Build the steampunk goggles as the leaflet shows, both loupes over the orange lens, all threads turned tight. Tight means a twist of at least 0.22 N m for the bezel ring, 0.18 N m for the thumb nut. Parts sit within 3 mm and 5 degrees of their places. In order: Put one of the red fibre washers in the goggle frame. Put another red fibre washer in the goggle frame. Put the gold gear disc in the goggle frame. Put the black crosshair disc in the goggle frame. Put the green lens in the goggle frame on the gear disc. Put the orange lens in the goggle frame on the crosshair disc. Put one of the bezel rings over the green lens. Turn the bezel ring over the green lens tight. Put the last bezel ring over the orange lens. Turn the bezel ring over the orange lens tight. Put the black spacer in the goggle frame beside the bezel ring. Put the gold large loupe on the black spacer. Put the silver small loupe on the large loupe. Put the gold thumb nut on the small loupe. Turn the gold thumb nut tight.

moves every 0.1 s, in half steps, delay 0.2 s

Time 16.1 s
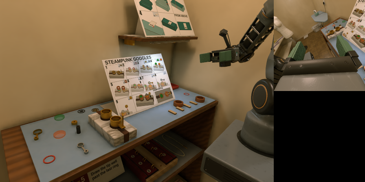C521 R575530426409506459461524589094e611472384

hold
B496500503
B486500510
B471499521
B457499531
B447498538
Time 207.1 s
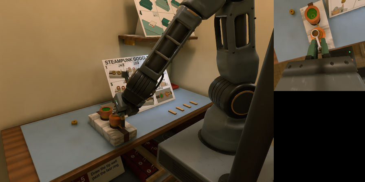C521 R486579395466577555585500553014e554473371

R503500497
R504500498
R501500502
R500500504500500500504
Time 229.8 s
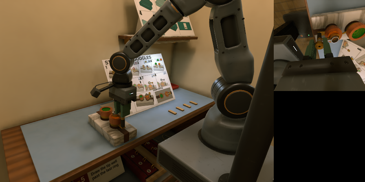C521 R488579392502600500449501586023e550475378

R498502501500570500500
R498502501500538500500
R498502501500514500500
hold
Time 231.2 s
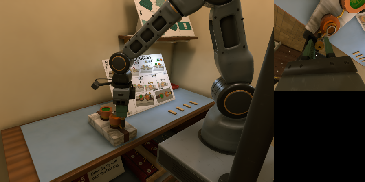C521 R488579392502600500497500600030e550475378

R501500497500390500500
R502500499500380500500
R502500499500376500500
R502500499500376500500
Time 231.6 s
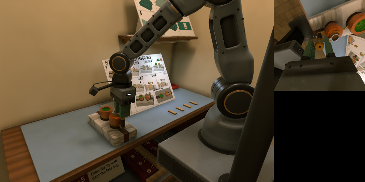C521 R488579392502600500423501564030e550475378

R502500499500378500500
R504500500500378500500
R503500501500376500500
R503500501499376498500
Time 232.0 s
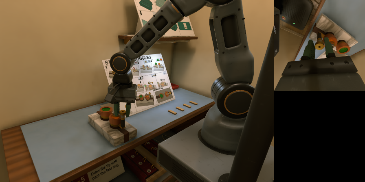C521 R489579391501600500400501492030e550474377

R501500502499378498500
R502500504500378500500
R502500504500378500500
R501500502500376500500
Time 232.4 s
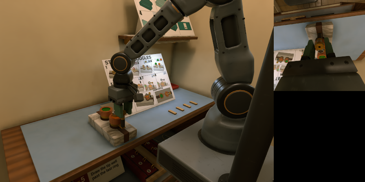C521 R489580392502600500443501418030e551474378

R501500502500376500500
R501500502500376500500
R499500503500378500500
R497500503500378500500
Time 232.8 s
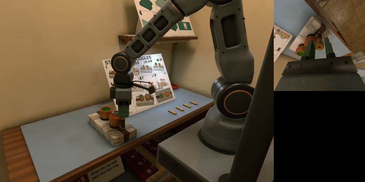C521 R489580392501600500529499404030e551474378

R499500503500376500500
R498500501500376500500
R498500501500378500500
R497500499500378500500
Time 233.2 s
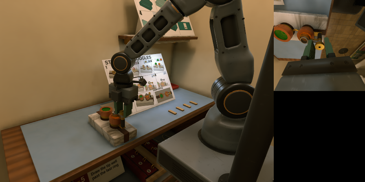C521 R489580393501600500593499463030e550474378

R497500499500376500500
R499500498500386500500
R500500500500406500500
R500498500501436502500
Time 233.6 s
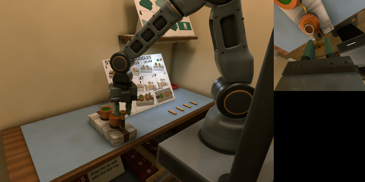C521 R488580392502600499589499546030e550475378

R498498501501470502500
R500500500500492500500
hold
hold
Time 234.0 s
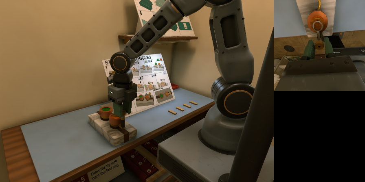C521 R488579392501600500572499570030e550474378

R500500500500502500482
hold
R500500500500500500500
hold
